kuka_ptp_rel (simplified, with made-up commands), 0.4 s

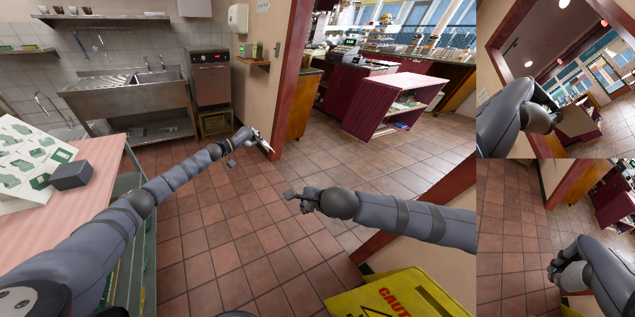R joints 83 46 -98 124 41 -77 87, 496 -136 95, -1 1 -100, 100 0 -1, 0, tips 15 41 124, 21 51 126, 4 50 125, -12 51 122, -28 53 109. L joints 54 27 -53 65 -18 23 74, 744 55 200, 58 -67 -47, -31 36 -88, 0, tips 15 -43 123, 17 -51 125, 7 -45 63, -10 -43 56, -22 -42 51. Torso joints 651. Base. Camera 141 19 592, 75 17 -64, 22 -97 0

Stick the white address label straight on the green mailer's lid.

R: PTP_REL {A1 -0.15, A2 -0.37, A3 0.01, A4 -1.17, A5 0.34, A6 0.64, A7 -0.54}
L: PTP_REL {A1 0.26, A2 -0.67, A3 0.03, A4 -1.68, A5 -0.07, A6 0.42, A7 -0.31}
SET_base({forward -75.8, left -5.2, turn_left 8.28})
